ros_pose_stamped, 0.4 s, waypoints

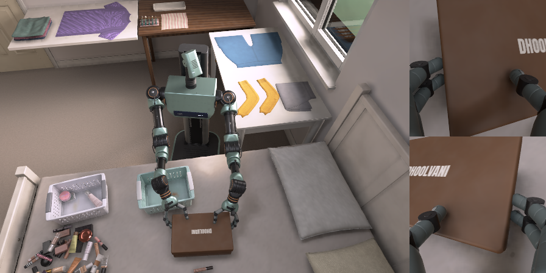R 803 17 743, 62 48 -62, 42 -87 -27, 80, tips 0 -49 145, 12 49 147, -12 49 147. L 793 263 744, 58 -23 -78, -4 -97 26, 81, tips 0 50 145, 12 -49 146, -12 -49 147. Base. Camera 1264 209 2131, -60 -6 -80, -10 100 0
right_pose: {position: {x: 0.8029, y: 0.0168, z: 0.7426}, orientation: {x: -0.888, y: -0.143, z: -0.382, w: 0.211}}
right_gripper: {position: 0.0804}
right_thumb: {thumb_x: 0.0000, thumb_y: -0.0488, thumb_z: 0.1454}
right_index: {index_x: 0.0115, index_y: 0.0486, index_z: 0.1466}
right_middle: {middle_x: -0.0115, middle_y: 0.0488, middle_z: 0.1468}
left_pose: {position: {x: 0.7931, y: 0.2629, z: 0.7438}, orientation: {x: 0.944, y: 0.021, z: 0.303, w: 0.129}}
left_gripper: {position: 0.0812}
left_thumb: {thumb_x: 0.0000, thumb_y: 0.0496, thumb_z: 0.1451}
left_index: {index_x: 0.0115, index_y: -0.0487, index_z: 0.1460}
left_middle: {middle_x: -0.0115, middle_y: -0.0487, middle_z: 0.1466}
base: {forward: 0.0000, left: 0.0000, turn_left: 0.000}

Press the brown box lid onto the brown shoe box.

right_pose: {position: {x: 0.8006, y: 0.0240, z: 0.7300}, orientation: {x: -0.885, y: -0.148, z: -0.380, w: 0.223}}
right_gripper: {position: 0.0649}
right_thumb: {thumb_x: 0.0000, thumb_y: -0.0480, thumb_z: 0.1453}
right_index: {index_x: 0.0115, index_y: 0.0388, index_z: 0.1470}
right_middle: {middle_x: -0.0115, middle_y: 0.0388, middle_z: 0.1468}
left_pose: {position: {x: 0.7933, y: 0.2558, z: 0.7316}, orientation: {x: 0.943, y: 0.018, z: 0.304, w: 0.136}}
left_gripper: {position: 0.0667}
left_thumb: {thumb_x: 0.0000, thumb_y: 0.0495, thumb_z: 0.1451}
left_index: {index_x: 0.0115, index_y: -0.0385, index_z: 0.1458}
left_middle: {middle_x: -0.0115, middle_y: -0.0386, middle_z: 0.1467}
base: {forward: 0.0001, left: 0.0002, turn_left: -0.001}
